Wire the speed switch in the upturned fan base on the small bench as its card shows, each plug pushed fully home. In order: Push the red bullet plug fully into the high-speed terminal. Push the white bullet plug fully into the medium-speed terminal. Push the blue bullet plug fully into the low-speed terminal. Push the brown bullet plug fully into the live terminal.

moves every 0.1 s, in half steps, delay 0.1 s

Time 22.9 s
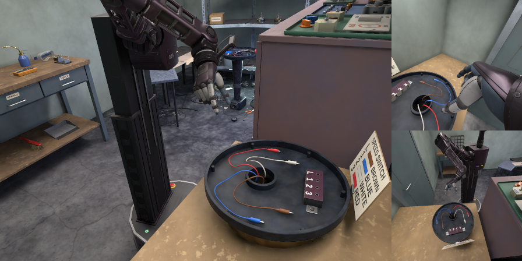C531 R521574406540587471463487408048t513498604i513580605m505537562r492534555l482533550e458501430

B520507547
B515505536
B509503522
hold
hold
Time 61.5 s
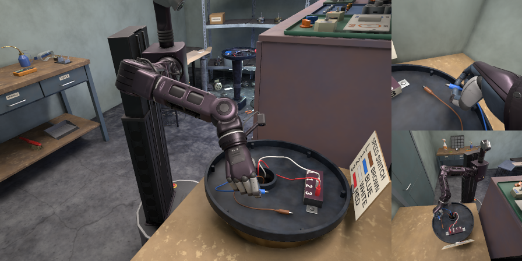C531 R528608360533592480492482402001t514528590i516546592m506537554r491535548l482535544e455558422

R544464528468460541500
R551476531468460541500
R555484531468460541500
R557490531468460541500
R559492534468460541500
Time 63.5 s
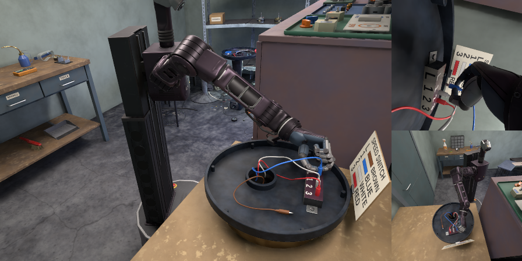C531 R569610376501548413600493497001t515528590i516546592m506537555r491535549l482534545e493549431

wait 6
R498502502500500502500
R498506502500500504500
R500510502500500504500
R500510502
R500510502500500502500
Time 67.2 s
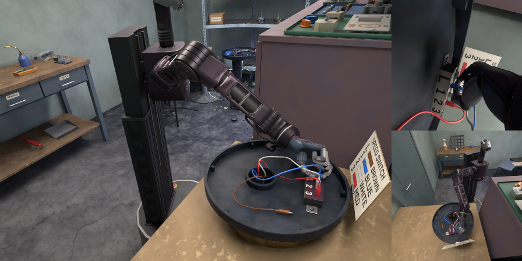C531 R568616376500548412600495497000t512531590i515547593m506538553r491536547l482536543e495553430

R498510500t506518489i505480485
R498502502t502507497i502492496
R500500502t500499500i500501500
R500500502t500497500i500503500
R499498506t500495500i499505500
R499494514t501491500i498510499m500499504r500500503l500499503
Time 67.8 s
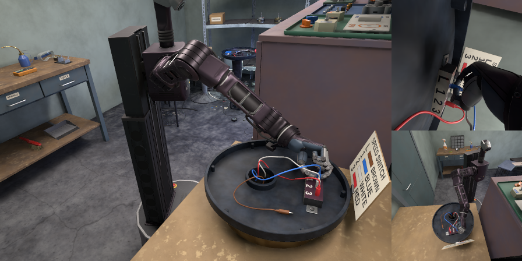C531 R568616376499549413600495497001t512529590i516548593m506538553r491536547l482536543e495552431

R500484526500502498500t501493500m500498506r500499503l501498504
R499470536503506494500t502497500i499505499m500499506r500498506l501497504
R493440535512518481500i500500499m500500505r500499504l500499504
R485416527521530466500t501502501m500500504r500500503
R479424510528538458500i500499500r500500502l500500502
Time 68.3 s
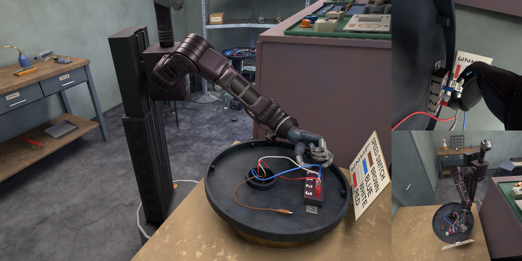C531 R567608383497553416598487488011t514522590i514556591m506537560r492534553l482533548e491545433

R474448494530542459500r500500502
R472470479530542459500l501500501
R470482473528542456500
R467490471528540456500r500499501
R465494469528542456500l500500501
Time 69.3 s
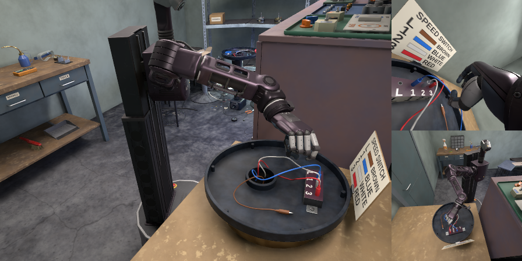C531 R553598372504589455542458419010t514524591i514556592m506536562r492533555l482533550e477550426

R463510468528542456500
R465518471528540458500
R464528473528540460500
R466544475526538460500
R470558479523536464500
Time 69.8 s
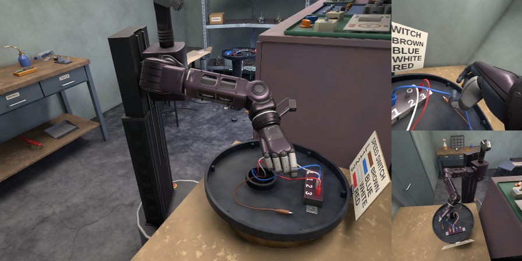C531 R545603364526593474496474403010t514524591i514556592m506536562r492533555l482533550e470559421

R473566483521532468500
R477560486519526472500
R483548490514520479500
R488530497509512487500
R494514501
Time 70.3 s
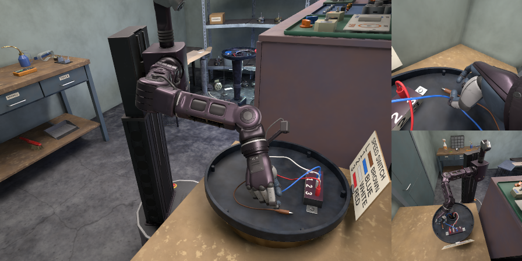C531 R539617360545588482467497406010t514524591i514556592m506536562r492533555l482533550e466570418

R498504502
hold
hold
hold
R502504500500498500500
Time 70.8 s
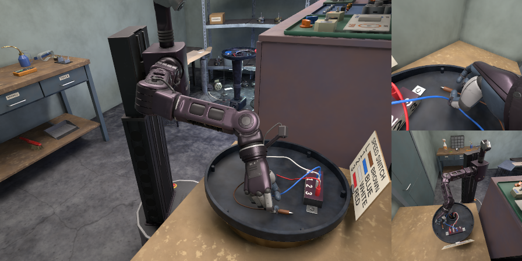C531 R539619359546587482464500407010t514524591i514556592m506536562r492533555l482533550e465572418

R506508499500494500500
R513514495500490500500
R515520493500486500500
R511520495
R504518500500494500500
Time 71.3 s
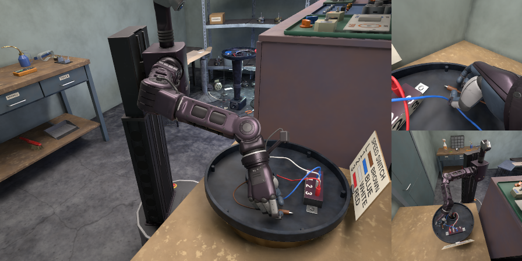C531 R541623358548587486471500404010t514524591i514556592m506536562r492533555l482533550e467571418

R500512502
hold
R500502502
hold
hold
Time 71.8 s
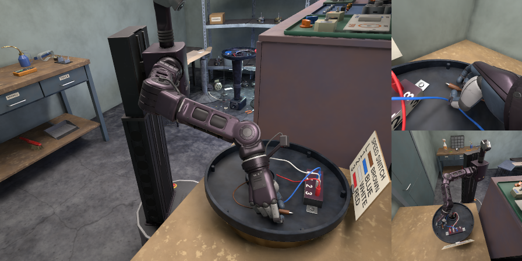C531 R541625358548587487473500404010t514524591i514556592m506536562r492533555l482533550e468571418

Rt500504500i501495500
hold
Ri501495500
Ri500495500
Rt499502500i500495500
Ri500495500
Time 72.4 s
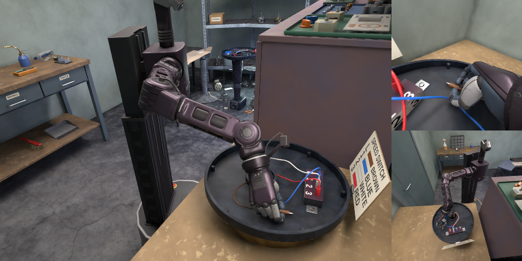C531 R541625358548587487473500404003t515527591i515550592m506536562r492533555l482533550e469571418

Rt500497500i501495500
Rt500501499i501497499
Rt500505498i501495497m500500499r500501498l500500498
Rt500509496i501493495m500500497r500500497
Rt500508497i501494496l501500498
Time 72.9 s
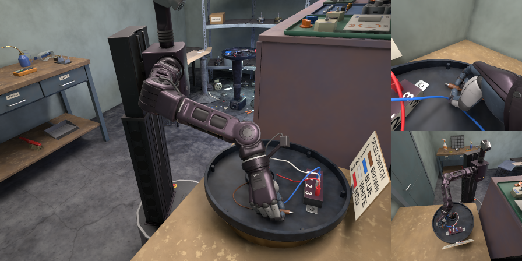C531 R541625358548587487473500404001t515527590i516545591m506536561r492534555l482533549e469571418

Rt500505498i501497498m500500497r500500498l501501498
Rt500504499i500497499m500500497r500500498
Rr500500498l500500498
Rm500500498r500500498l500500498
Rm500501498r500501498
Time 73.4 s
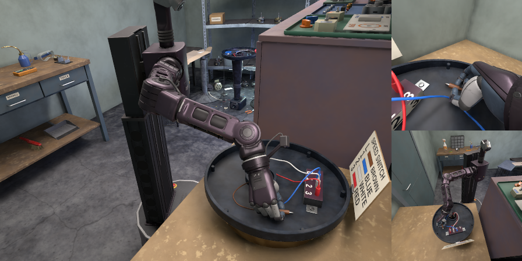C531 R541625358548587487473500404001t515528590i516546592m506536557r492534552l482534547e469571418

hold
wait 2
R500494502
R500486502
R500468504498498502500
R499450506494494503500
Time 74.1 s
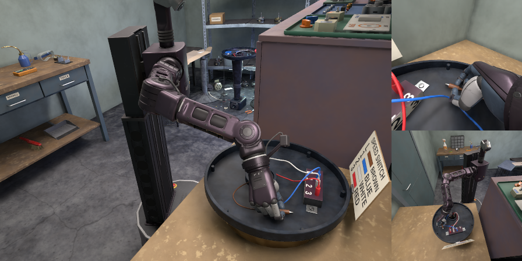C531 R541623358548587487473500404001t515528590i516546592m506537555r492535550l482534545e468571418

R503422508487484515500e490482503
R507400513477474528500e495464508
R512396519471466535500e503450510
R518406524468462539500e505452513
R525430529468460541500e513454513
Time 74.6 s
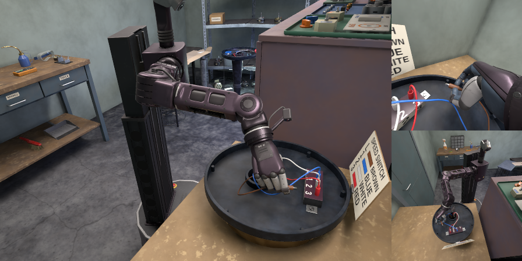C531 R542605360536591481490483402001t515528590i516546592m506537555r492535550l482534545e466564419

R531454533466460541500e517458514
R536472540466458541500
R536480542466458541500
R538488544468460541500
R538492544468460541500
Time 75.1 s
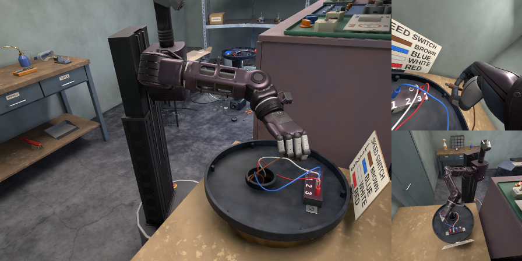C531 R549593367513591462535460415001t515528590i516546592m506537555r492535550l482534545e470553423

R540494544466460541500
R538496544466460539500
R538498544468458539500
R538500542468458541500
R538506540466460541500
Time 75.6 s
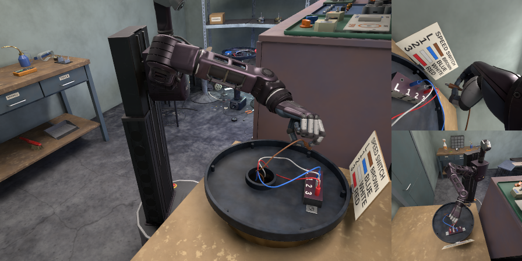C531 R559592377500578438575459448001t515528590i516546592m506537555r492535550l482534545e477545428

R537514538468460541500
R533526529470462539500
R528538519473466534500
R520548506480474524500
R514554497484480519500
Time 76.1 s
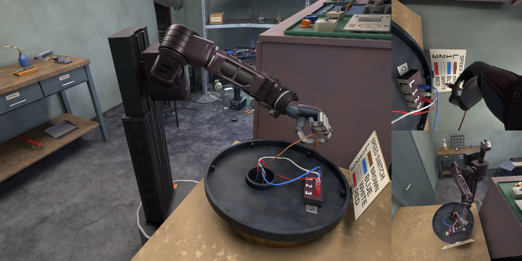C531 R568597384501556417598482489001t515528590i516546592m506537555r492535550l482534545e487543432

R509552493489486513500
R507548495491488511500
R504536496493492509500
R504524498495494506500
R502510500498496502500
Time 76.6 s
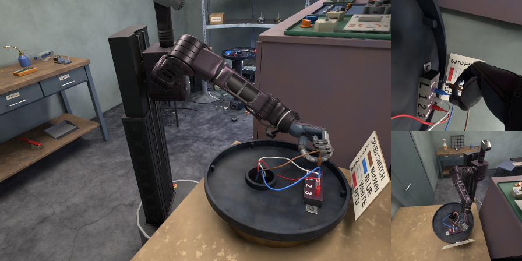C531 R571609382504549413600492501001t515528590i516546592m506537555r492535550l482534545e492549430

hold
hold
hold
R500500504
R500504504500500502500
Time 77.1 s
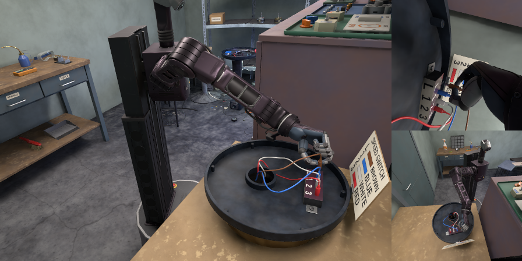C531 R571610382505548413600492502001t515528590i516546592m506537555r492535550l482534545e491550430

R500508504
R500510502500500504500
R500510502
R500508502
R498506502
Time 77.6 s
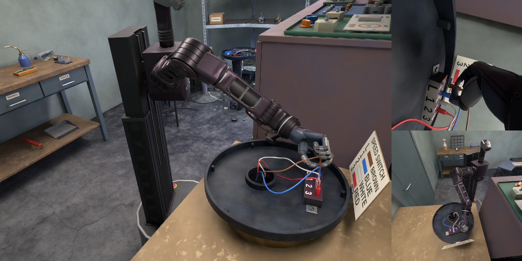C531 R571612382504548413600495502001t515528590i516546592m506537555r492535550l482534545e493550430

R498506502
R498506502
R500506502i501496498
Rt501505498i501495497r500501499l500501499
Rt501506498i501494497m500500499
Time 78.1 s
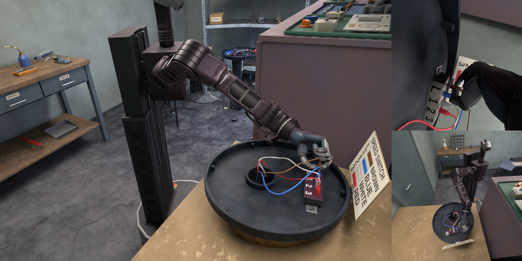C531 R571614382504548413600495502001t514528590i516546592m506537555r492535550l482534545e493552430

Rt501507497m500500498r500501498l500501498
Ri502493496
Rt502508496i502492495
Rr499501499
Rt502508497
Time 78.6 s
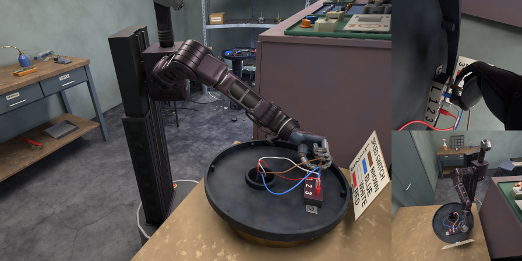C531 R571614382504548413600495502000t514529590i518546592m506537553r492536548l482535543e493552430

hold
R500502504
hold
R500502504
hold
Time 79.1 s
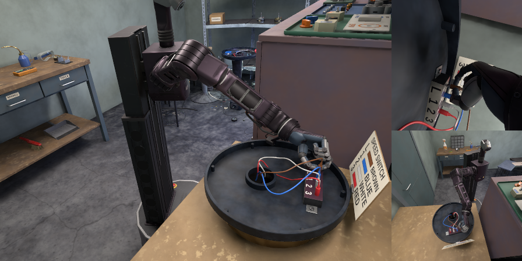C531 R571614382504548413600494502000t514529590i519546592m506537553r491536547l482535543e493552430

hold
R498502502
Rt504508497i499491495
R496502502
hold
